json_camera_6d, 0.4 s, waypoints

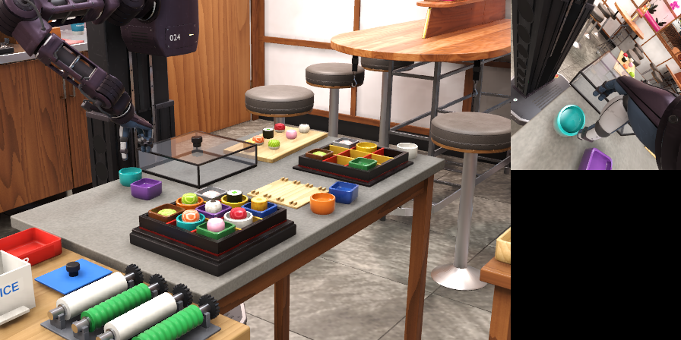R -303 -45 1780, 1 95 32, 53 -27 80, 65, tips 13 0 104, 20 78 105, 5 79 105, -9 34 55, -18 32 50. Base. Camera 607, -1 -95 -32
{"arm": {"position": [-0.303, -0.045, 1.780], "rotation": [-0.846, -0.163, 0.508, 0.533, -0.274, 0.800], "gripper": 0.065, "thumb": [0.013, 0.000, 0.104], "index": [0.020, 0.078, 0.105], "middle": [0.005, 0.079, 0.105], "ring": [-0.009, 0.034, 0.055], "little": [-0.018, 0.032, 0.050]}, "base": [0.000, 0.000, 0.000]}

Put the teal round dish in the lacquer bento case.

{"arm": {"position": [-0.319, -0.022, 1.782], "rotation": [-0.851, -0.159, 0.500, 0.525, -0.277, 0.805], "gripper": 0.066, "thumb": [0.013, 0.001, 0.104], "index": [0.020, 0.078, 0.105], "middle": [0.005, 0.079, 0.105], "ring": [-0.009, 0.034, 0.055], "little": [-0.018, 0.033, 0.050]}, "base": [0.000, 0.000, -0.001]}
